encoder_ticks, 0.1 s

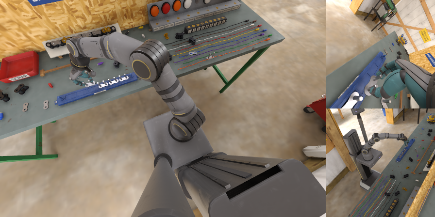R joints -24 36 20 74 14 44 -62, 463 389 88, 15 -5 -99, 2 100 -5, 33, tips 13 16 105, 20 61 106, 5 62 105. Torso joints 513. Base. Camera -8 139 578, 34 -14 -93, -37 -93 0
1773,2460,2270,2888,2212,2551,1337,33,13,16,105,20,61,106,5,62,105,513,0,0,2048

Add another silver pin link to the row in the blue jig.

1765,2493,2274,2891,2205,2520,1318,18,14,24,104,19,57,105,5,59,104,513,0,0,2048
